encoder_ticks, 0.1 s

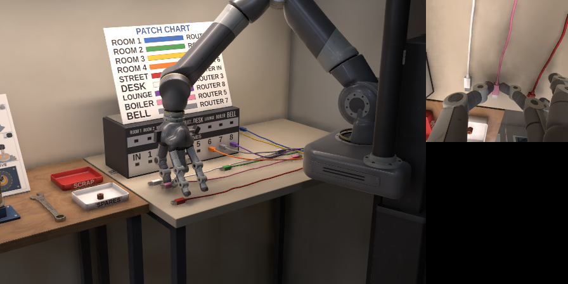R joints -3 37 35 108 -39 47 -131, 509 292 35, 1 8 -100, -99 15 0, 10, tips 0 -19 175, 30 110 168, 0 14 177, -30 106 172. Torso joints 773. Base. Camera -509 1372 604, 60 -75 -29, -78 -62 0
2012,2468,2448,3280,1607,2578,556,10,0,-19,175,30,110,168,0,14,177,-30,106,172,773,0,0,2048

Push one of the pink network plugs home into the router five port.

2021,2455,2459,3275,1613,2600,540,0,0,-8,171,30,102,173,0,-1,171,-30,109,170,773,0,0,2048
